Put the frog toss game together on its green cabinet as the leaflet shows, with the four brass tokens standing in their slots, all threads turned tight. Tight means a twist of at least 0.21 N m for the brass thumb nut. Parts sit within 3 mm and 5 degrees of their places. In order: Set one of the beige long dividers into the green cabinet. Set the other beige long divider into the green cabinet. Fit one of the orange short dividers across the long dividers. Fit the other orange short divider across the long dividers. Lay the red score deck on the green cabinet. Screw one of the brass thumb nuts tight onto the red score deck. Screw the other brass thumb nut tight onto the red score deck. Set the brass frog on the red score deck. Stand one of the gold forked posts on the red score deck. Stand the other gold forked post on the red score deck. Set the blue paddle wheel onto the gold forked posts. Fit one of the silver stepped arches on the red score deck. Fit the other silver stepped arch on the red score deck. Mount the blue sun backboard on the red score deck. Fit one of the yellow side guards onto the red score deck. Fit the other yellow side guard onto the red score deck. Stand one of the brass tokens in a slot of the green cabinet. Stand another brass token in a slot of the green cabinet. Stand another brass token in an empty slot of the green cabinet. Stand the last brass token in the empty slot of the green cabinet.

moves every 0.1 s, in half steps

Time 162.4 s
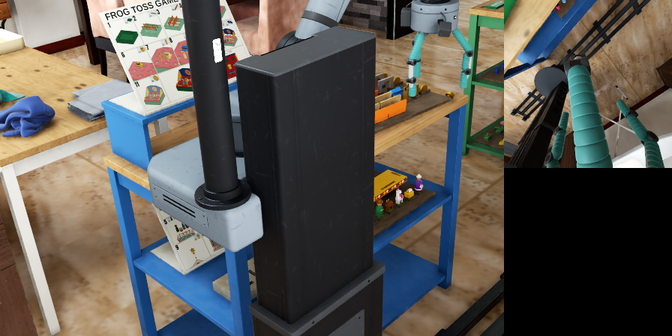C528 R588635593500600499573501568128e545535562

hold
B500497500
B500490500
B500481500
B500471500
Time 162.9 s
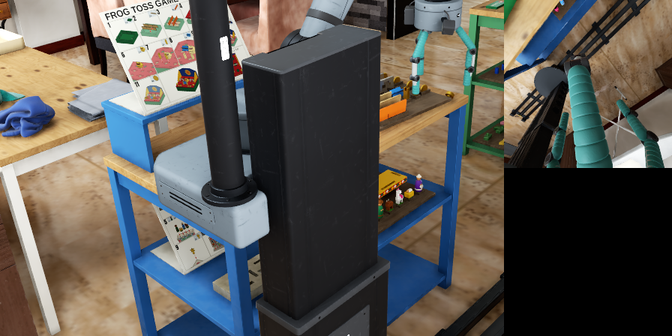C528 R591635596500600500573500568128e548535564

B500462500
B500453500
B500446500
B500441501
B500437501
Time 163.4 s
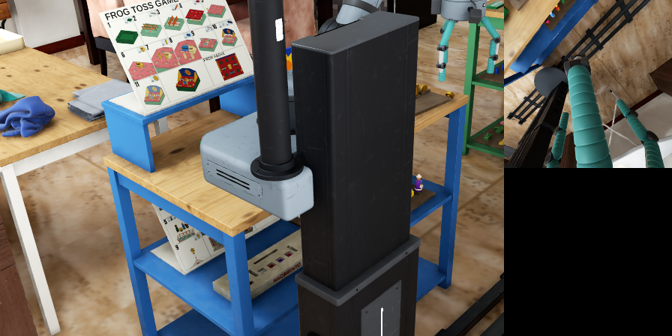C528 R612635615500600500573501568128e567535582

B500433500
B501431500
B501430500
B499431501
B499434501
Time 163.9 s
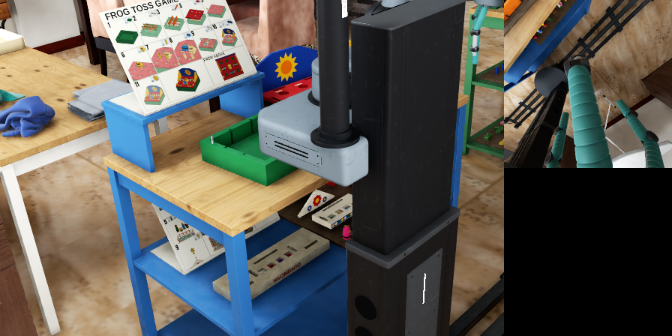C528 R639636641500600499573501568128e594535607

B501438500
B501442500
B500448500
B499456500
B500464500
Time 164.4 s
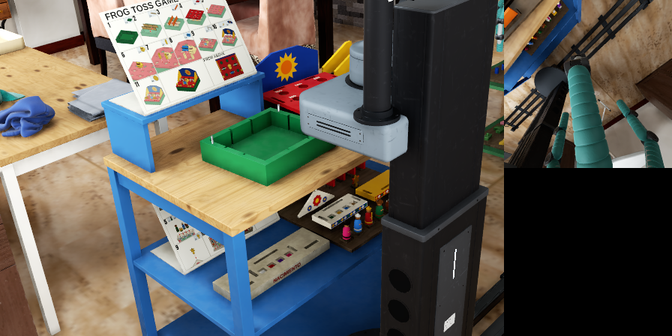C528 R660636660499600499573501568128e616535627

B501473500
B500482500
B499492500
hold
hold
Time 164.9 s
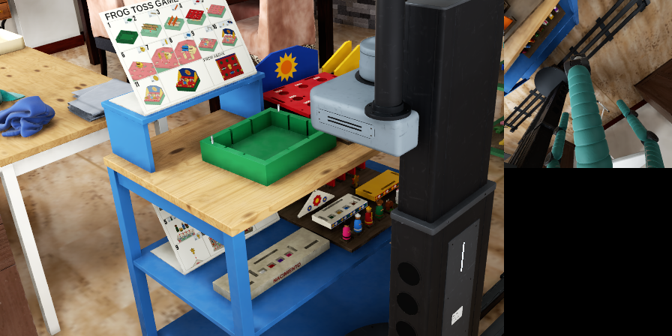C528 R665635664499600499573501568128e622535633

hold
hold
hold
hold
hold
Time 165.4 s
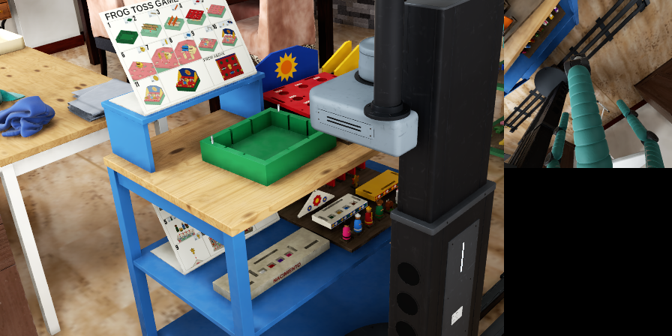C528 R665635664500600499573501568128e622535633

hold
hold
R472512513500498500460
R440522527500494500460
R417528534500492500460
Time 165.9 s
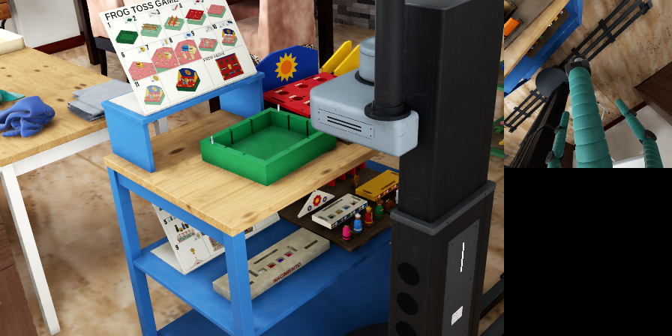C528 R657639668500600500571501570121e619534635

R407528533500490500460
R405528532500488500460
R405528532500488500460
R406530535500488500460
R404530534500488500460
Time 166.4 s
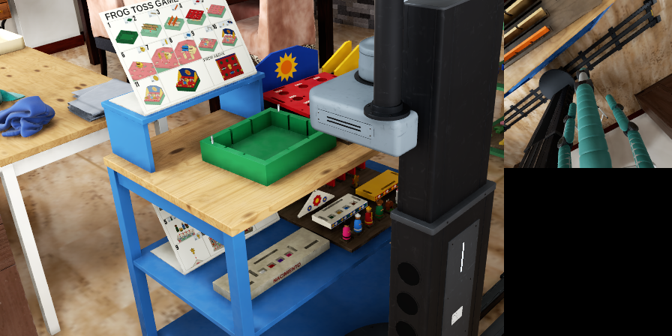C528 R631647677500600500563500577077e606532642

R404528534499488502460
R405528532500488503464
R406530535502488501500
R406530535502488501500
R404528534500488500500
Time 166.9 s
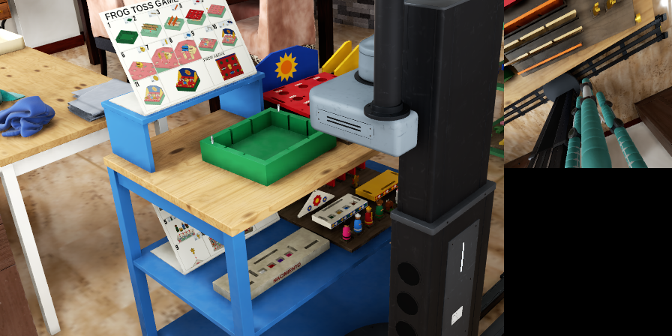C528 R606655686500600500554500584036e593533652

R405528532500488500500
R405528532502488501500
R405530532502488501500
R408534532502488501500
R413542533502490501500
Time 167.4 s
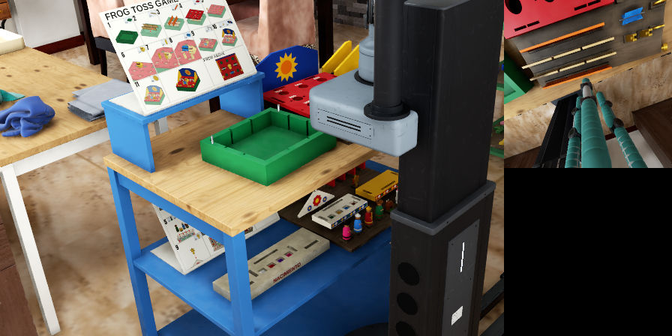C528 R581663695500600500545500589036e578538664

R428552527500490500500
R448560517500492500500
R471556510502494501500
R492546504
R500526500
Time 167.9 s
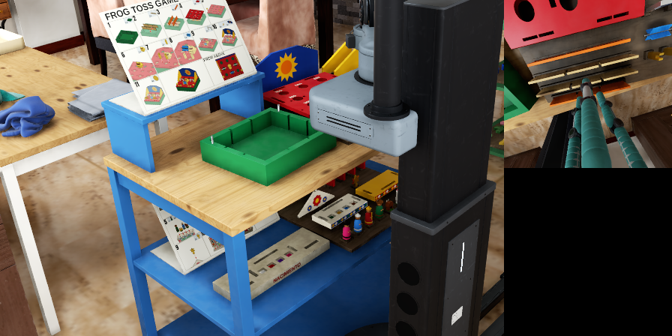C528 R571677698500600500540500592036e570548676

hold
R500500500
hold
hold
R502526497500498500500
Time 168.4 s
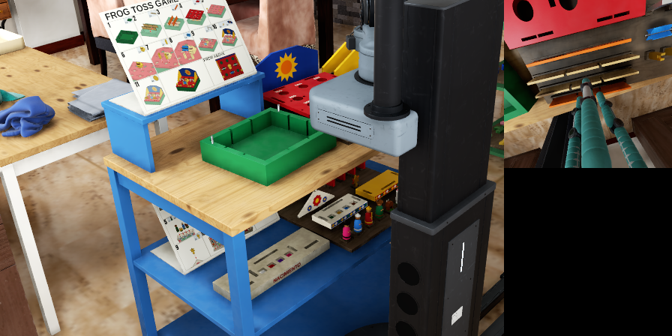C528 R571678698500600500540500592036e570548677

R502554494
R501564496
R500556500
R500538500500500500500
R498518499
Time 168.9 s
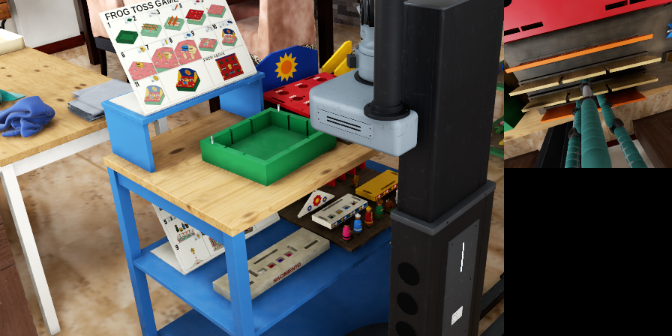C528 R571692697500600499539501592036e571559685

R500506500
hold
hold
R500500500500500500464
hold
hold
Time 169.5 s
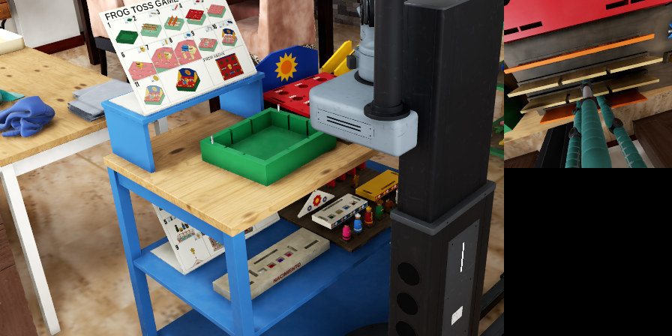C528 R571692697500600500539500592031e571560686

hold
hold
hold
hold
hold
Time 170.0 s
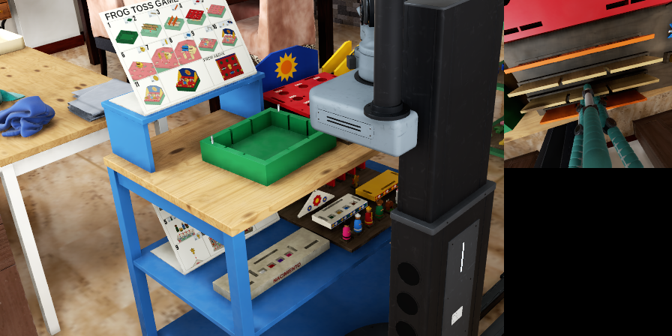C528 R571692697500600500539500592011e571560686

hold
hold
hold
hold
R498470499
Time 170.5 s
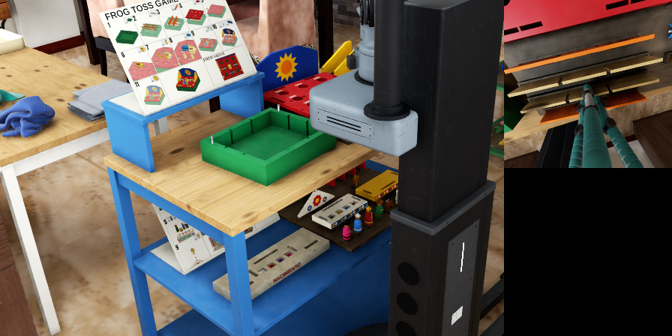C528 R571692697500600500539500592011e571560686

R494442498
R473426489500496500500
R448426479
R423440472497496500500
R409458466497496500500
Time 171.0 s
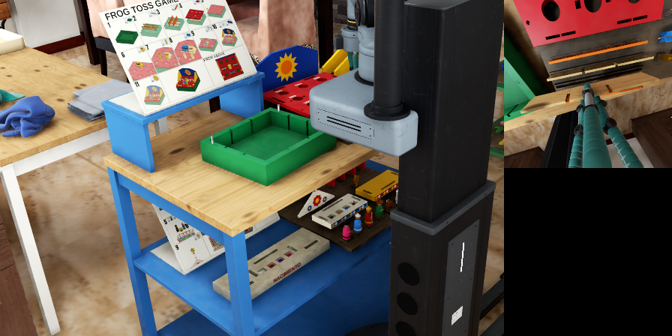C528 R559674693500600500537500593013e562545674

R403472464500494500500
R401478464500494500500
R399482463499496502500
R399484463499496502500
R400484462499494502500
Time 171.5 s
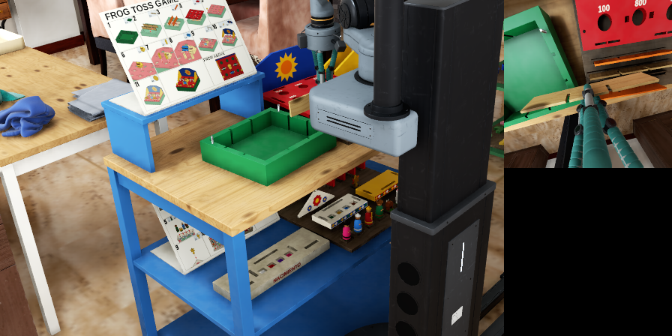C528 R532669683500600500533500595011e541539665

R402484463499494502500
R402484463499494502500
R401484464499494502500
R399484463
R400488462500496500500
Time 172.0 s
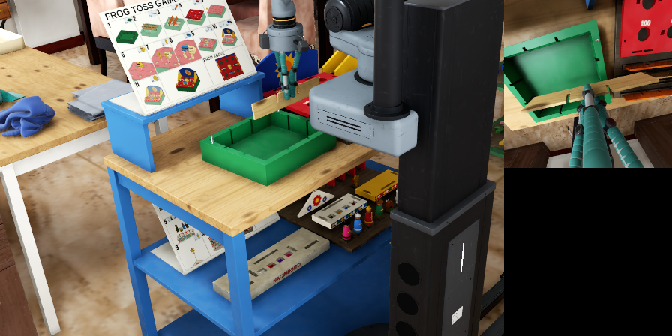C528 R505664673500600500528500596011e523537654

R402496463500494500500
R405508465
R423534472500496503500
R447554480500496503500
R472556493
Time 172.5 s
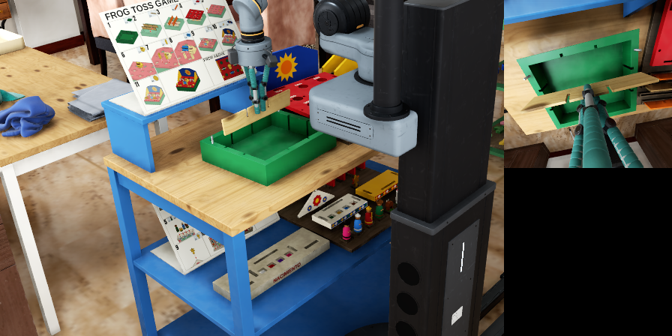C528 R485672666501600500524500597011e505543650

R491548498
R502528501
hold
R503498500500498500500
hold
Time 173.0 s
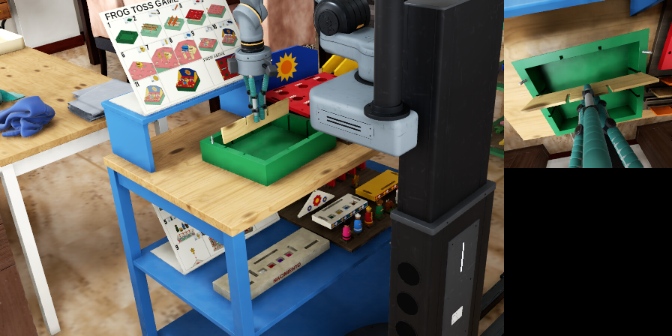C528 R485677666500600500524500597011e501547652

R500500500
hold
hold
hold
R503504500
R506508502500500497500
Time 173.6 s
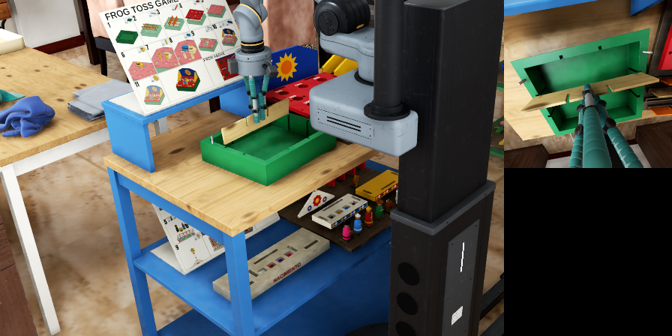C528 R486678666500600500524500597011e501548653

R505508504
R502508501
R500508500
R500510500
R500512500
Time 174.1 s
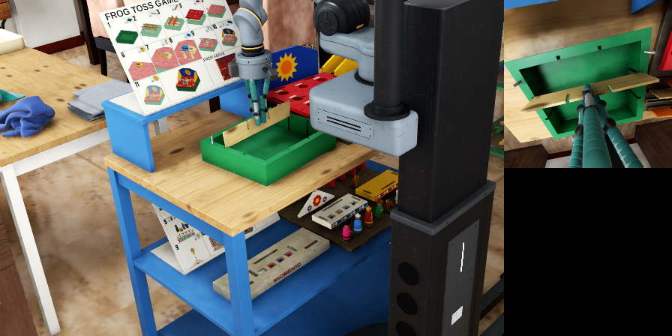C528 R486680666501600500524500597011e499550654

R500510500
R500506500
hold
hold
hold
R500518500
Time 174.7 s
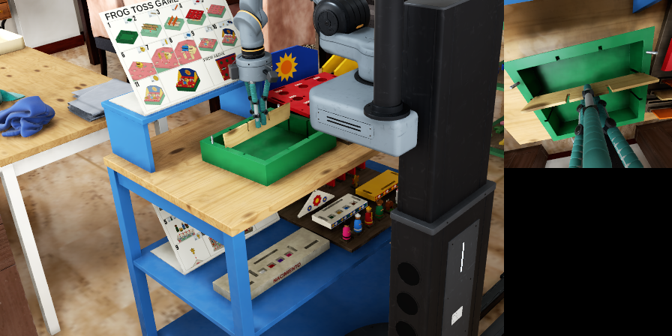C528 R486681666501600500524500597011e499551655

R500536500
R500542500
R500540500
R500530500
R500520500
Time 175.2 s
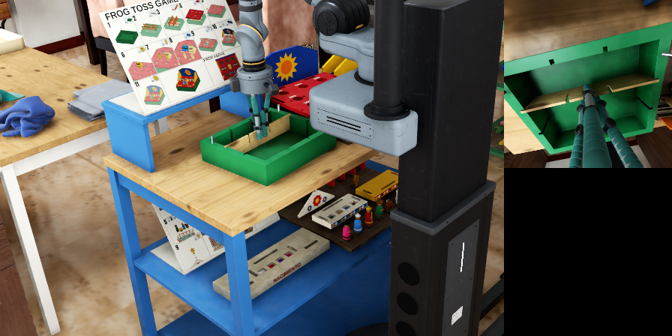C528 R486691666501600500524500597011e494559659

R500510500
hold
hold
R500506500500500500517
hold
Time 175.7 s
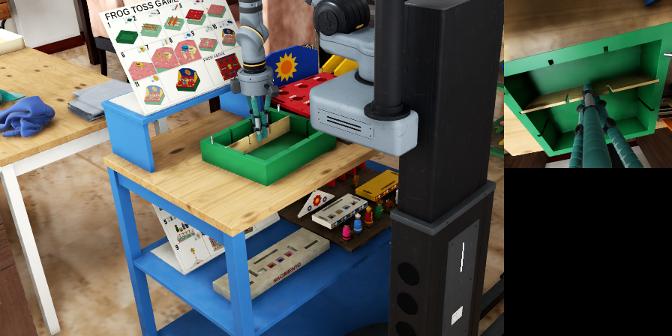C528 R486692666501600500524500597011e494560659

hold
hold
hold
hold
R500484500
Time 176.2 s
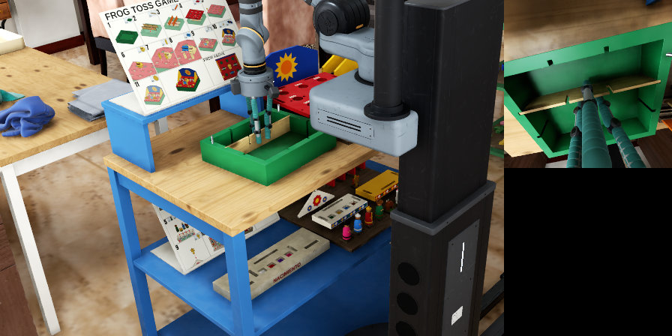C528 R486693666501600500524500597028e494560659

R500460500
R510436503500502500500
R528426512
R553434527498504499500
R574456538498506499500
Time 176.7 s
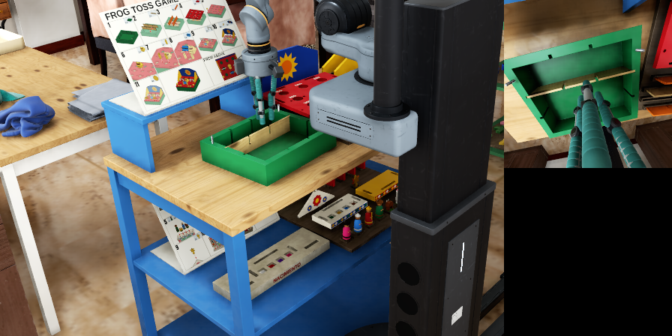C528 R492677669501600500525500597028e505547655

R588476544
R592488545500504500500
R594494546500506500508
R592494548500506500500
R591494547498506499500
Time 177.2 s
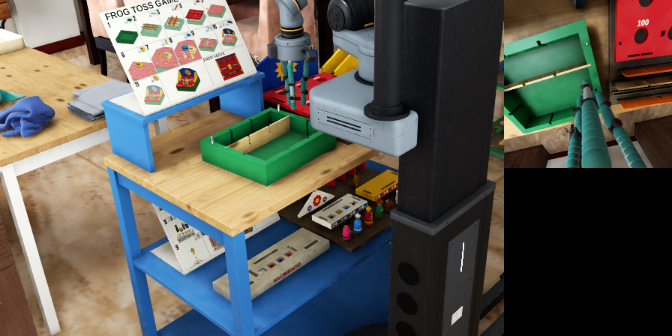C528 R516673681500600500530500595035e526543664

R592494545500506497500
R592494545501506498500
R591492547
R591494547500506500500
R592494545500506500500
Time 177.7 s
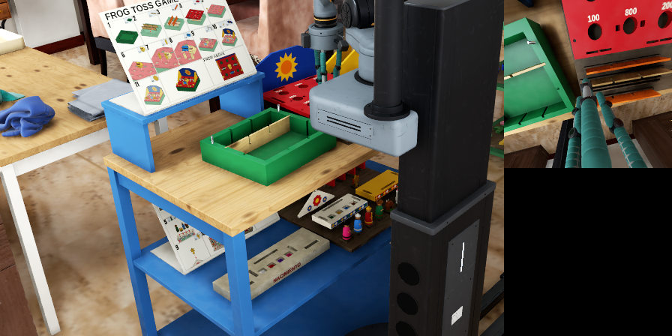C528 R540671693500600499535501594036e546543670

R592498545501506498500
R591502547501504498500
R582516542501504498500
R566536532500504500500
R544548522
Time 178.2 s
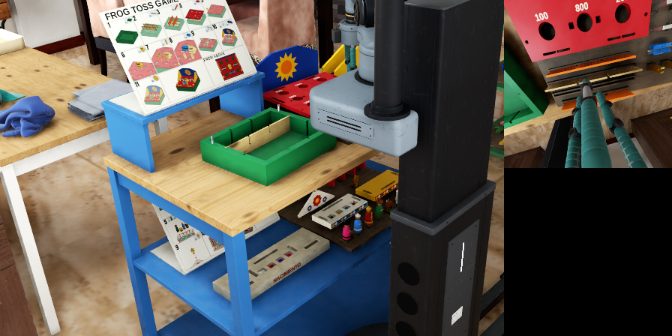C528 R562675704500600499538501592036e563548677

R518548512501502498500
R505534504
R500516500
hold
hold
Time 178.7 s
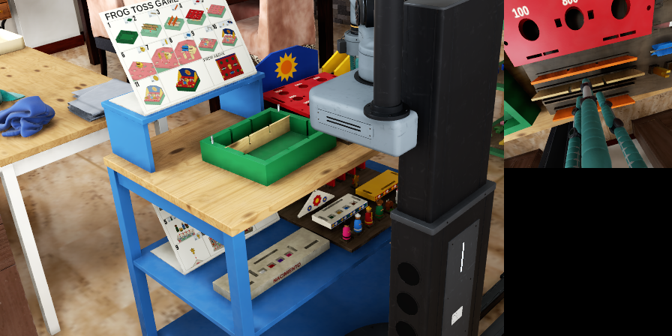C528 R565682705500600499539500592036e565554682

hold
hold
R498508499
R498520499
R499538502
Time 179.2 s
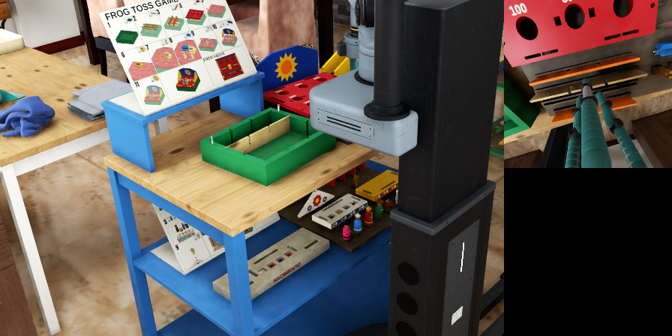C528 R565685705500600500539500592036e565555683

R499550502
R500540500
R500518500
R500504500
hold
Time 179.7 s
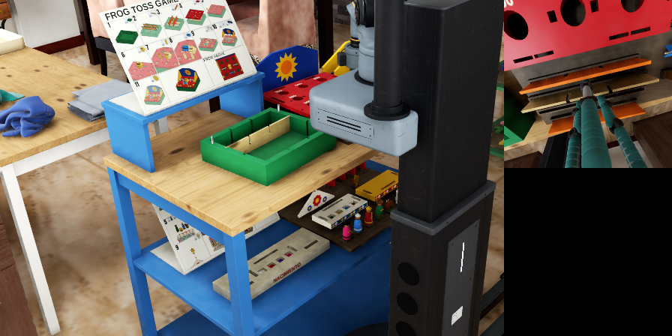C528 R565692705500600500539500592036e565562687

hold
R500500500500500500464
hold
hold
hold
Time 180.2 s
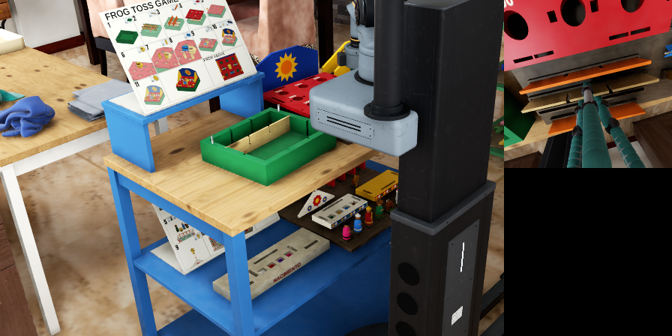C528 R565692705500600500539500592018e565562687

hold
hold
hold
hold
hold
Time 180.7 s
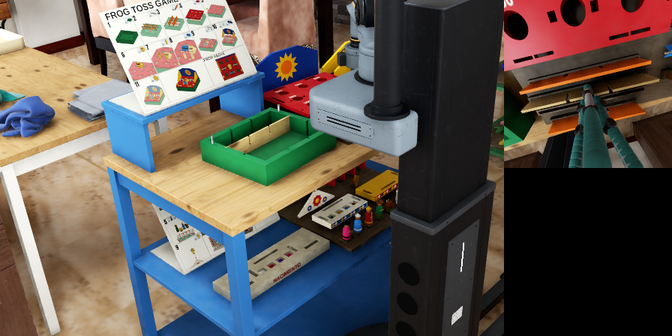C528 R565692705500600500539500592011e565562687

hold
R498474499
R495446496
R481428485500498500500
R464428469500496500500
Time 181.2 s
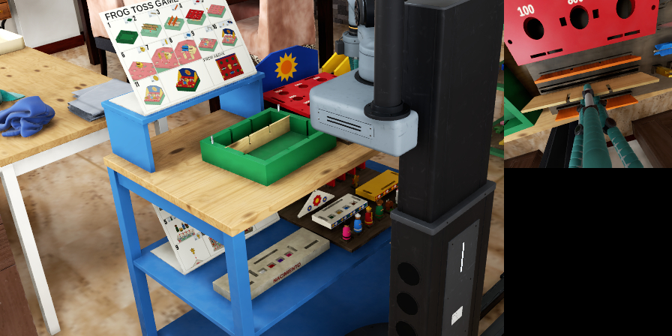C528 R562680703500600501538499592011e564554682

R444440455498496499500
R431456445497496500500
R425470440497494500500
R423478439
R423482439499494502500
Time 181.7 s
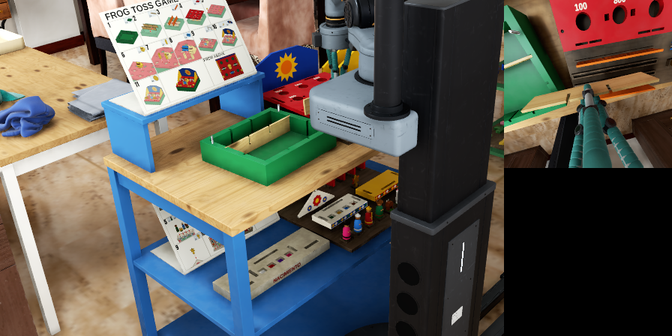C528 R544670688500600500535500594011e550542669

R422484438499494502500
R422484438500494500500
R422484438498496499500
R422484438497496500500
R422484438497494500500
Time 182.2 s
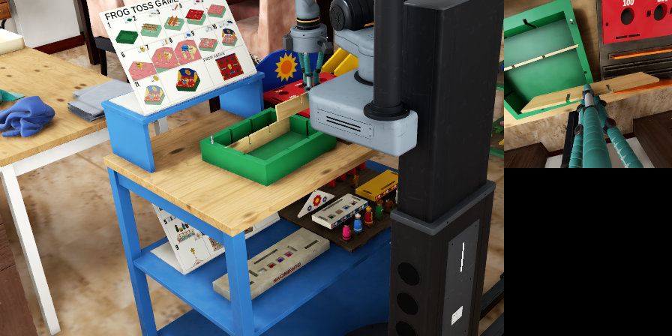C528 R523666672501600500530500595011e533536657

R423486439499494502500
R423488439499494502500
R422498438
R425512440499496502500
R442536454499496502500e435524495
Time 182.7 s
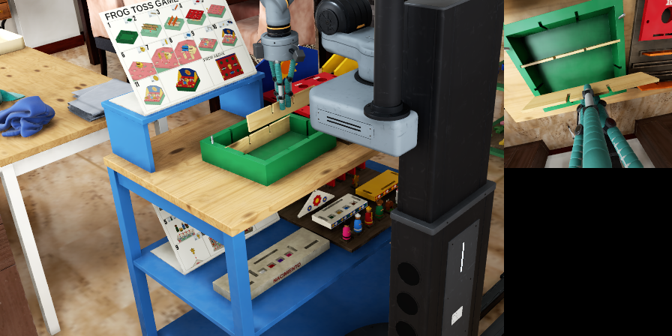C528 R502666656501600500526500597011e516535645

R461554469500496500500e439540516
R482554488e459546526
R494544498
R500524500
Re513508500
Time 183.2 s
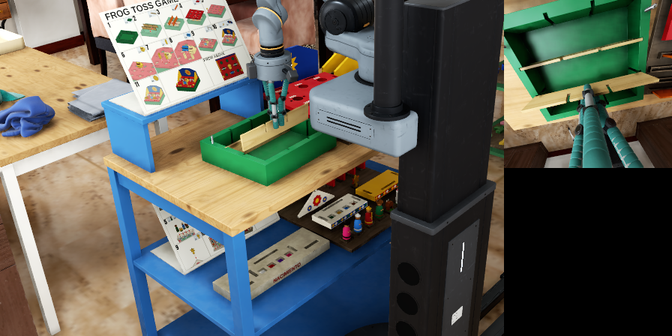C528 R499677653500600500524500597011e504544649

Re518502497
R502500501
Re517502498
Re515502497
Re517502495
Re517502495
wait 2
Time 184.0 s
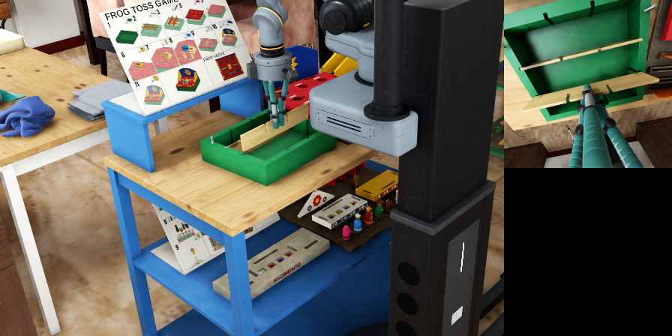C528 R499677653500600500524500597011e504544649

R502506501500498500500
R503512500
R503512500
R500510500
R500510500
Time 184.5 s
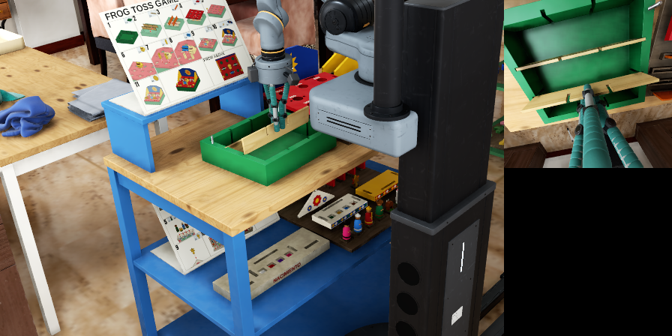C528 R499680653500600500524500597011e503547651

R500510500
R500506500
hold
R500500500
hold
R500504500
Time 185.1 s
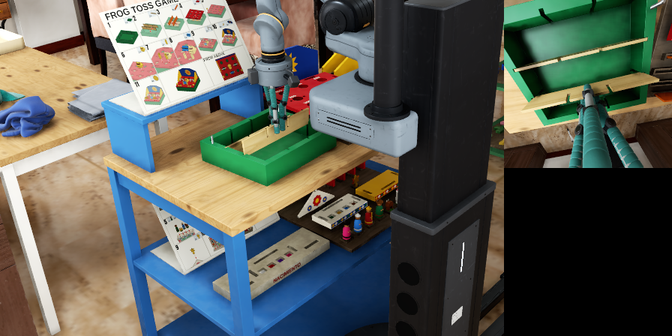C528 R499681653500600500523500597011e502548651

R500518500
R500534500
R500542500
R500540500
R500530500
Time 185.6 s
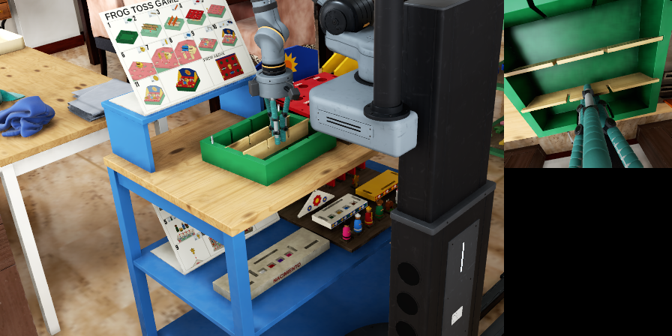C528 R499690653501600500523500597011e496556656

R500520500
R500510500
hold
hold
R500506500498500499517
